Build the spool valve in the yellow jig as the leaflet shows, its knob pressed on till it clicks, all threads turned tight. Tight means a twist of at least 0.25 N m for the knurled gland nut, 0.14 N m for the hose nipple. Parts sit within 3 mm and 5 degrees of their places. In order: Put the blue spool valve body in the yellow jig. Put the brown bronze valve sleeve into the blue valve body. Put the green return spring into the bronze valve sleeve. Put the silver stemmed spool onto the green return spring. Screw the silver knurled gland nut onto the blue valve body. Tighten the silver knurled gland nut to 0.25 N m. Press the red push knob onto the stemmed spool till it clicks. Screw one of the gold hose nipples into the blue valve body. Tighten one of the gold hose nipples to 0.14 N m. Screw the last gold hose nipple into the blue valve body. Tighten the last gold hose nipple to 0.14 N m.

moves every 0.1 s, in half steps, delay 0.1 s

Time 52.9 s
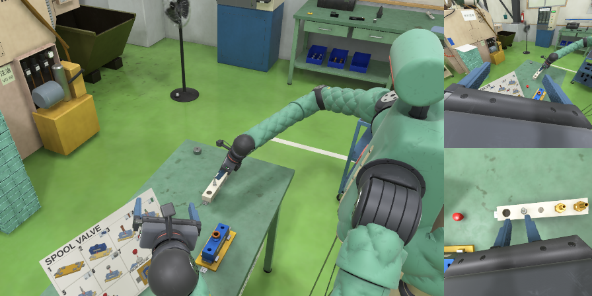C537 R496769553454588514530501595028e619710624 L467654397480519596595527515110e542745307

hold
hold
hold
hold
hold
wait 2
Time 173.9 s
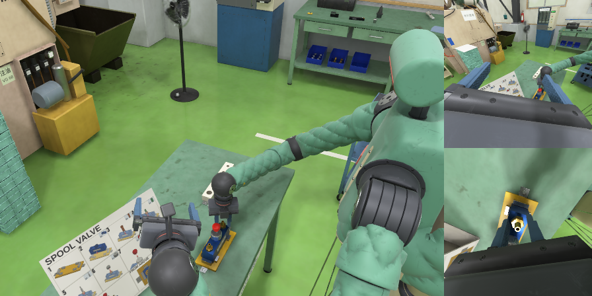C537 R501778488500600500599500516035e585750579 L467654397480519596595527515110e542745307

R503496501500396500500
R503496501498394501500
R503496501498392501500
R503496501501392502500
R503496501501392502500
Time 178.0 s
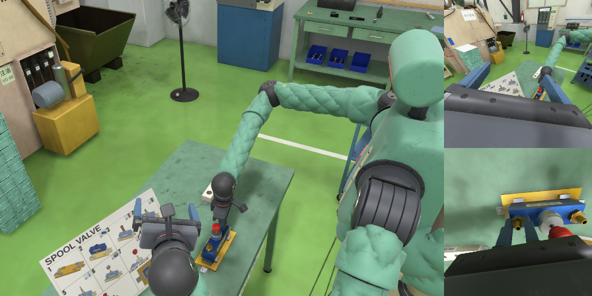C537 R501778488500600500453500412023e556692597 L467654397480519596595527515110e542745307

R503496501498606501500
R504496503498606501500
R504496503497604499500
R504496503499604498500
R504496503500604500500
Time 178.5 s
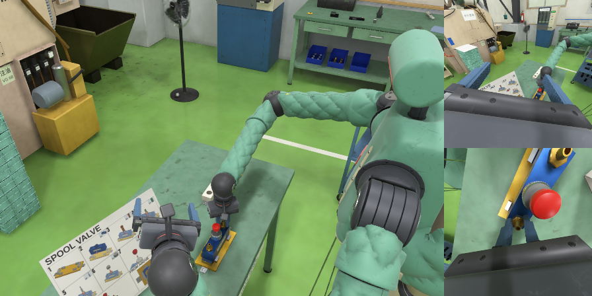C537 R501778488500600500401500489023e562705597 L467654397480519596595527515110e542745307

R504496503500608500500e515542490
R504496503500604500500
R504496503499606498500
R504496503499604498500
R504498503500606500500
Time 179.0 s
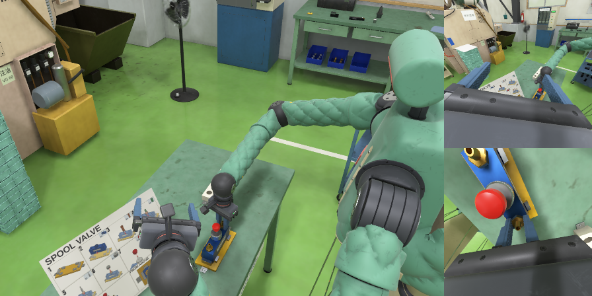C537 R501778488500600500438500578023e568717595 L467654397480519596595527515110e542745307

R505498502500604500500
R505498502499604498500
R505498502499604498500
R505498502499606498500
R505498502499606498500
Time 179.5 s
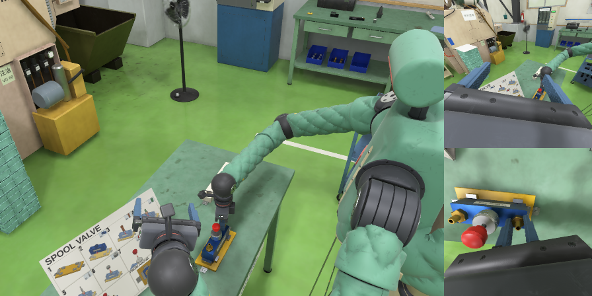C537 R501778488499600500521500598023e574728591 L467654397480519596595527515110e542745307

R505498502499604498500
R504498503499606498500
R503498501499606498500
R503498501499606498500
R503498501500602500500
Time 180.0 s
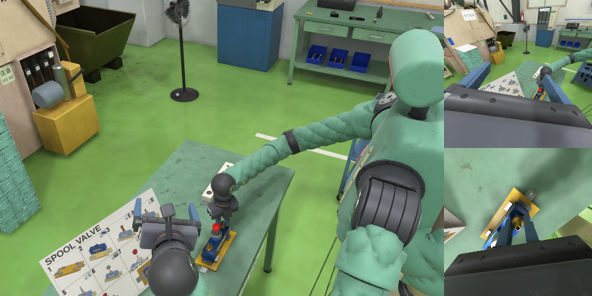C537 R501778488500600500593500536023e582744583 L468654397480519596595527515110e542745307

R503498501500596500500
R503498501500562500500
hold
hold
hold
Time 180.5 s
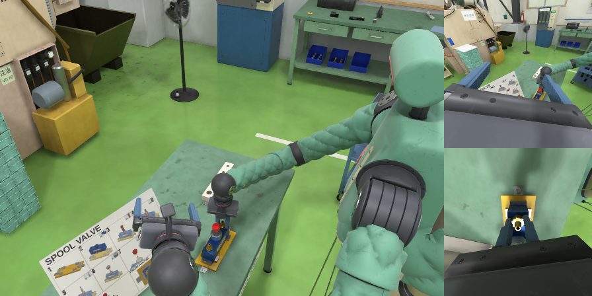C537 R501778488500600500598500481023e587754575 L467654397480519596595527515110e542745307

R503498501500500500512
hold
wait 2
R503496501
hold
R503496501498476501500
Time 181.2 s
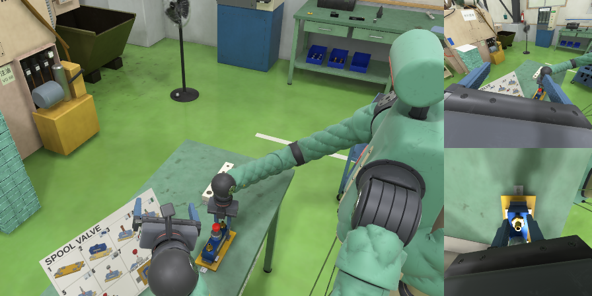C537 R501778488500600500598500480035e587754575 L467654397480519596595527515110e542745307

R503498501498432501500
R503498501500402500500
R503496501500394500500
R503496501501392502500
R503496501501394502500
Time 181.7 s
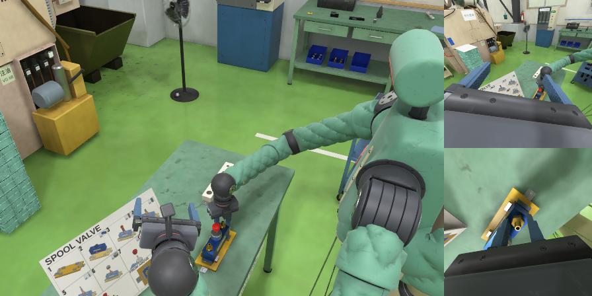C537 R501778488500600500581500559035e580741585 L467654397480519596595527515110e542745307

R502496499500392500500
R502496499500392500500
R503498501500394500500
R504496503500394500500
R504496503498392501500
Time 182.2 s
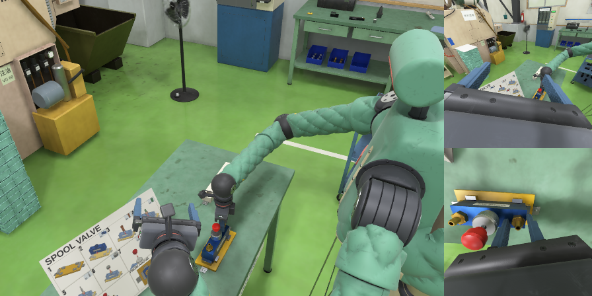C537 R501778488499600501492499600035e572725592 L467654397480519596595527515110e542745307

R504496500498394501500
R502496499500392500500
R502496499500392500500
R503498501500396500500
R503498501500394500500
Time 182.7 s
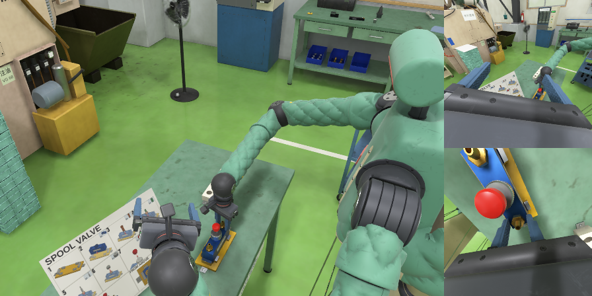C537 R501778488500600500417500556035e567714595 L467654397480519596595527515110e542745307

R503496501500394500500
R503496501500394500500
R503496501500392500500
R503498501498392501500
R503498501498392501500e474452497
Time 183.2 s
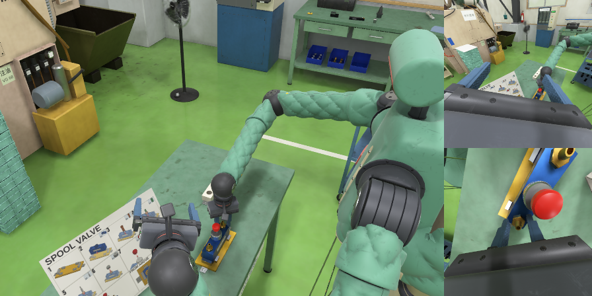C537 R501778488500600500409500459035e560701597 L467654397480519596595527515110e542745307

R503496501500396500500
R503496501501394502500
R503498501501392502500
R503496501500392500500
R503496501500390500500
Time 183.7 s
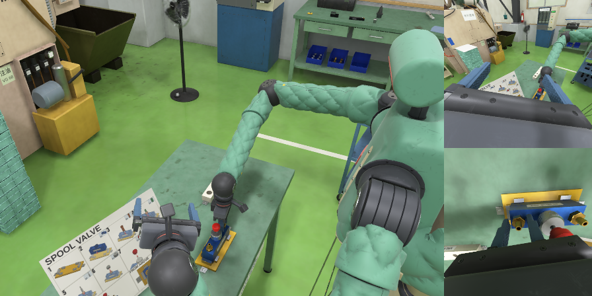C537 R501778488499600500484500401035e555689597 L467654397480519596595527515110e542745307

R503496501500414500500
R503498501500460500500
R503498501
R503498501500500500500
R503496501500500500484
hold
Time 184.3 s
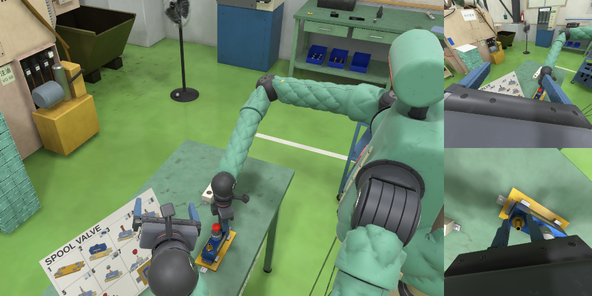C537 R501778488500600500533500405035e552683596 L467654397480519596595527515110e542745307

hold
hold
hold
hold
R503498501500524500500
R503498501500568500500
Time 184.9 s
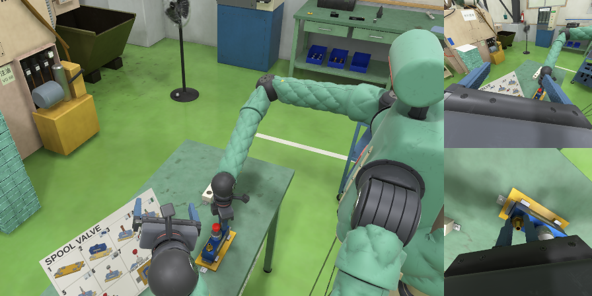C537 R501778488500600500531500405023e552683596 L467654397480519596595527515110e542745307

R503498501500598500500
R503498501500604500500
R503498501500606500500
R503498501500610500500
R503498501500608500500
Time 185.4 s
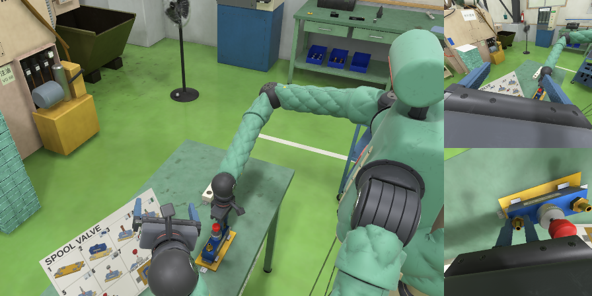C537 R501778488500600500443500418023e556692597 L467654397480519596595527515110e542745307

R504498503498608501500e516542496
R504498503497608499500
R504498503499606498500
R504498503500606500500
R504498503500608500500
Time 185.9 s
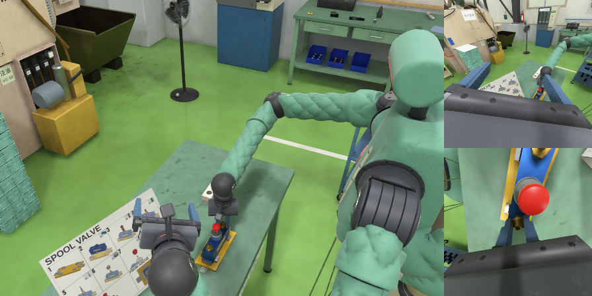C537 R501778488499600500401499515023e563707597 L467654397480519596595527515110e542745307

R504498503499608498500
R504498503499610498500
R504498503499610498500
R505498502499608498500
R505498502499606498500
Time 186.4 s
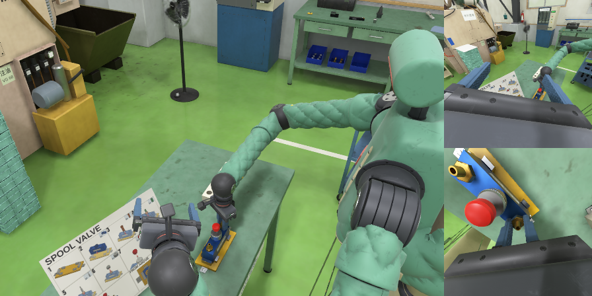C537 R501778488499600499452500588023e569718595 L467654397480519596595527515110e542745307

R505498502499606498500
R505498502499608498500
R505498502499608498500
R505498502499610498500
R505498502499608498500
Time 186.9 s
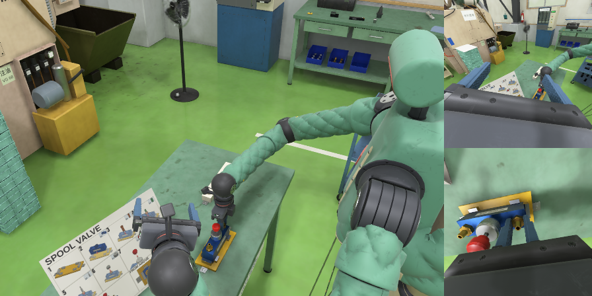C537 R501778488499600500558501582023e578736588 L467654397480519596595527515110e542745307

R504498500499606498500
R504498500499608498500
R504498500499606498500
R504498500499606498500
R503498501499584498500
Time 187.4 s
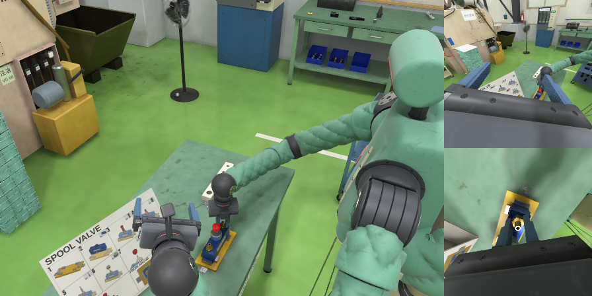C537 R501778488499600500600501505023e584748580 L467654397480519596595527515110e542745307

R503498501497540499500
hold
R503498501500500500500
hold
R503498501500498500512
hold
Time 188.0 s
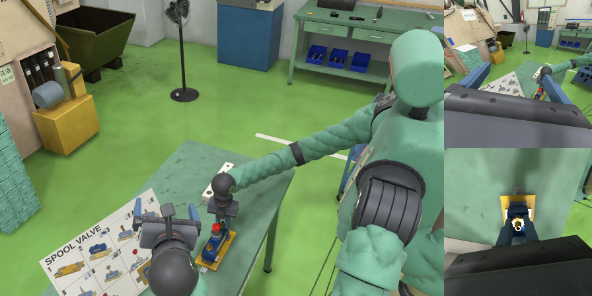C537 R501778488500600500597500477023e588754575 L467654397480519596595527515110e542745307

hold
hold
R503496501500476500500
R503496501501434502500
R503498501501404502500
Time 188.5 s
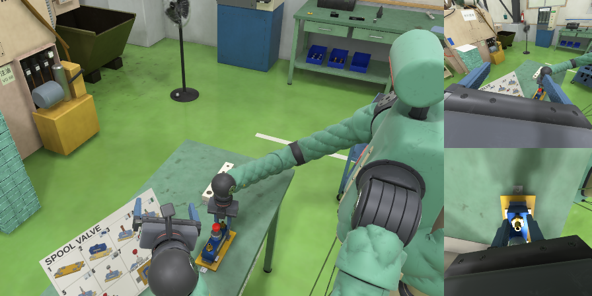C537 R501778488500600500600500491035e586751578 L467654397480519596595527515110e542745307

R503498501500394500500
R503496501500394500500
R503496501500394500500
R502496499500392500500
R502496499500396500500
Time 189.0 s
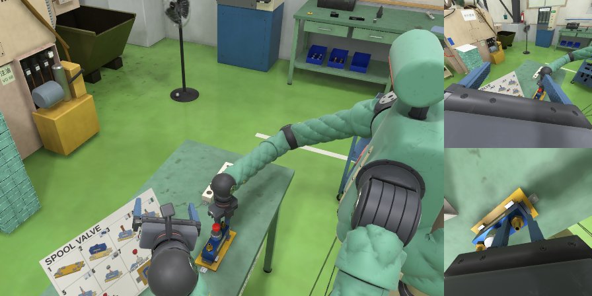C537 R501779488500600500562500579035e577735588 L467654397480519596595527515110e542745307

R503496501498392501500
R503496501498392501500
R503496501500394500500
R503496501500392500500
R503498501500394500500
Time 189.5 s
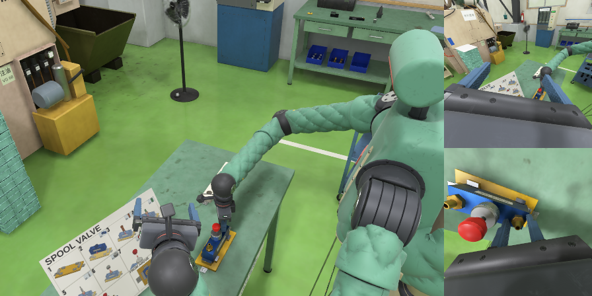C537 R501778488500600500467500594035e569720594 L467654397480519596595527515110e542745307

R503498501501392502500
R503496501498394501500
R504496500498392501500e471446505
R503496501500394500500
R503496501500392500500
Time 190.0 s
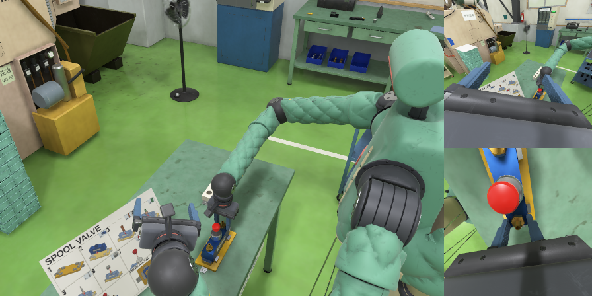C537 R501779488500600500405500532035e564709596 L467654397480519596595527515110e542745307

R503498501500392500500
R503496501500392500500
R503496501500392500500
R503498501500394500500
R503498501498392501500
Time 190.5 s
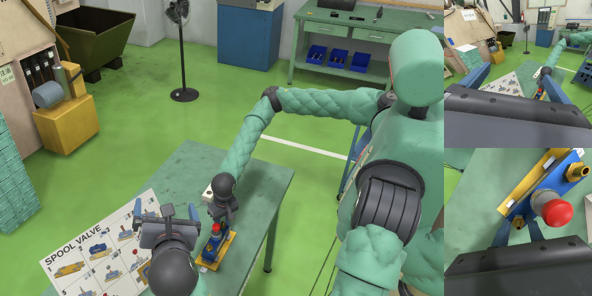C537 R501778488500600500422500437035e558696597 L467654397480519596595527515110e542745307

R503496501499392503500
R503496501501394502500
R502496499502396499500
R502498499500418500500
R503498501500460500500
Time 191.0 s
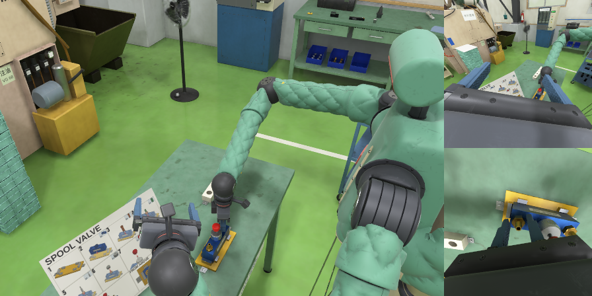C537 R501778488500600500519500402035e552683596 L467654397480519596595527515110e542745307

hold
hold
R503498501500502500484
hold
hold
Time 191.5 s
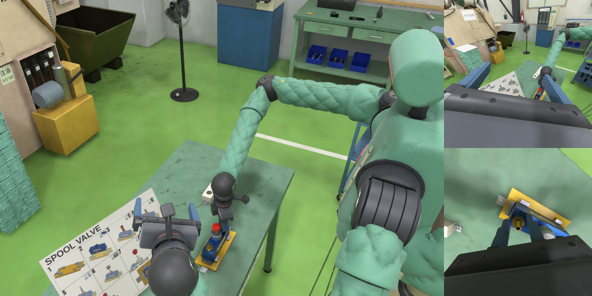C537 R501779488500600500529500404030e552683596 L467654397480519596595527515110e542745307

R503496501
hold
hold
R503496501500524500500
R503496501500566500500e507524501
R503496501498596501500
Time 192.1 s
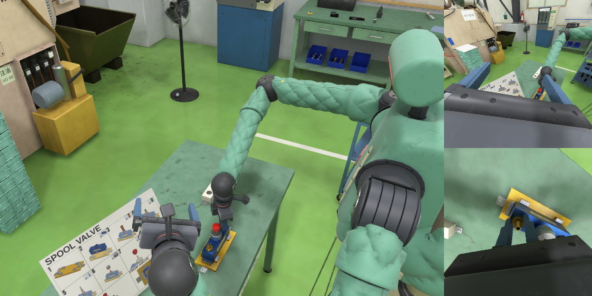C537 R501779488500600500523500403023e552684596 L467654397480519596595527515110e542745307

R503496501500608500500
R503496501500608500500
R503496501498610501500
R503496501498606501500
R504496503499606498500e515544495
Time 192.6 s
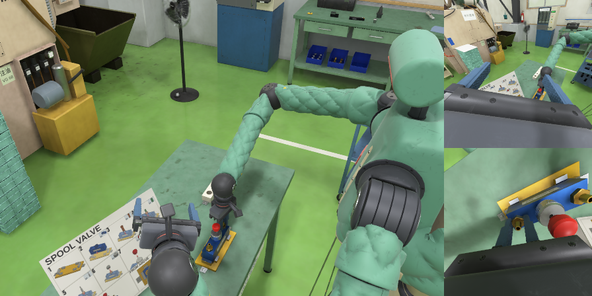C537 R501779488500600500433500426023e557695597 L467654397480519596595527515110e542745307

R504496503499606498500
R504496503500608500500
R504496503500608500500
R504496503500608500500
R504496503500606500500
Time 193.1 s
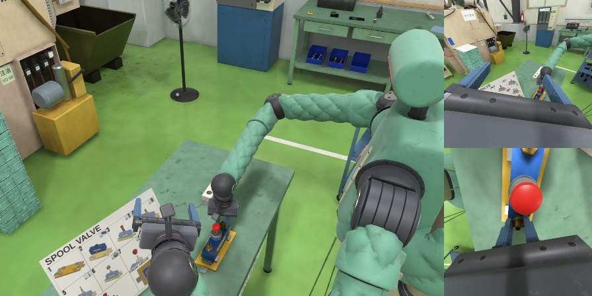C537 R501779488500600500402500517023e563707597 L467654397480519596595527515110e542745307

R504496503500608500500
R504498503499608498500
R505498502499608498500
R505498502500606500500
R505498502499606498500e519548479
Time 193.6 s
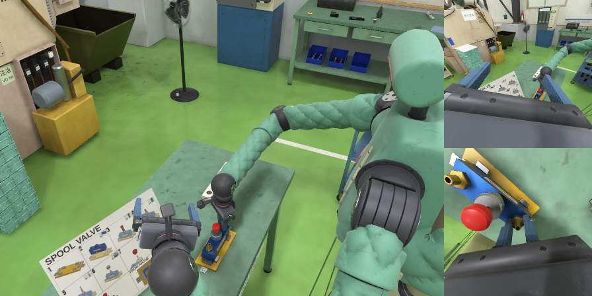C537 R501779488499600500462500593023e570721594 L467654397480519596595527515110e542745307

R505498502499608498500
R505498502499606498500
R505498502499606498500
R505498502499608498500
R504498500500608500500
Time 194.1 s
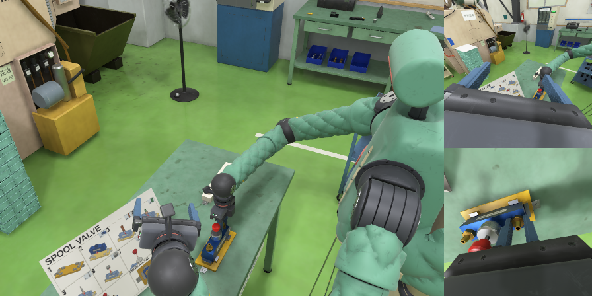C537 R501779488499600500557500582023e577735588 L467654397480519596595527515110e542745307

R504498500500606500500
R503498501499608498500
R503498501497606499500
R503498501497584499500
R503498501500542500500
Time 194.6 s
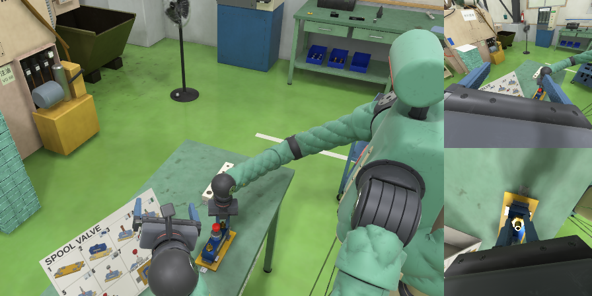C537 R501779488500600500600500496023e586750578 L467654397480519596595527515110e542745307

hold
hold
hold
R503498501500498500512
hold
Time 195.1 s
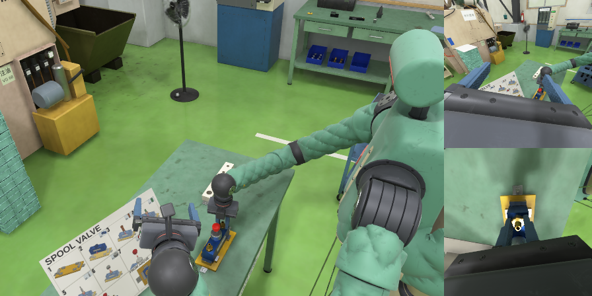C537 R501779488499600500597500477023e587754576 L467654397480519596595527515110e542745307

hold
hold
R503496501500476500500
R503496501500434500500
R503496501500404500500
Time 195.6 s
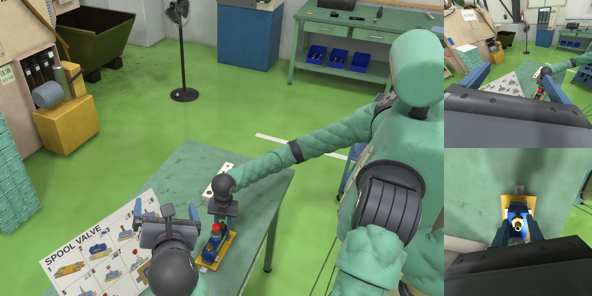C537 R501779488500600500600500501035e585750579 L467654397480519596595527515110e542745307

R503496501501396502500
R503496501501390502500
R503496501500394500500
R502496499500394500500
R503498501500394500500
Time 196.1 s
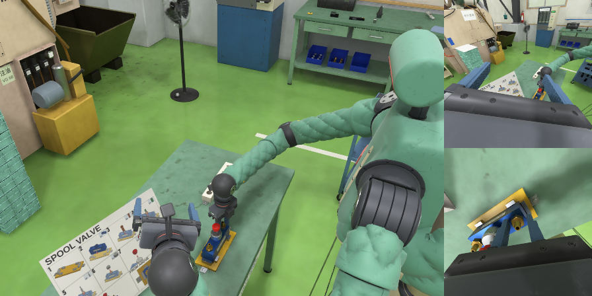C537 R501779488499600501562500578035e578737587 L467654397480519596595527515110e542745307

R503498501500392500500
R503496501500392500500
R503496501498392501500
R504496500498392501500
R503496501500392500500
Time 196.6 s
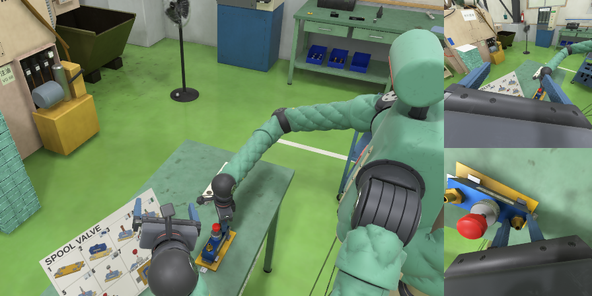C537 R501779488499600500467500594035e571722593 L467654397480519596595527515110e542745307

R502496499500392500500
R502496499500392500500
R503498501500394500500
R503498501500394500500
R503496501500394500500
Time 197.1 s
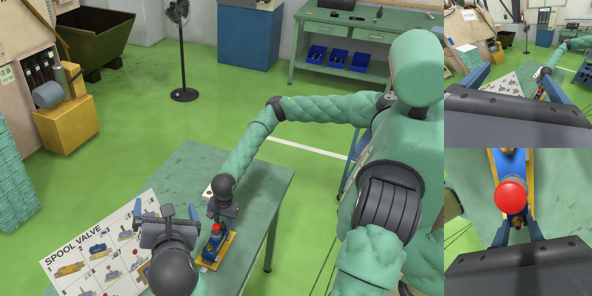C537 R501779488500600500402500522035e564708596 L467654397480519596595527515110e542745307

R503496501500394500500e473452500
R503496501500392500500
R503496501498394501500
R503496501498394501500
R503498501501394502500
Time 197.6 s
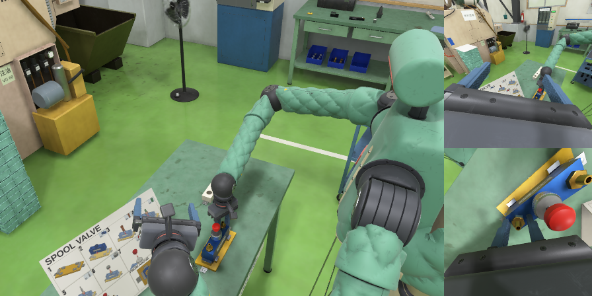C537 R501779488500600500429500430035e558696597 L467654397480519596595527515110e542745307

R503498501501392502500
R503498501500394500500
R503496501500392500500e474454488
R503496501500414500500
R503496501500460500500
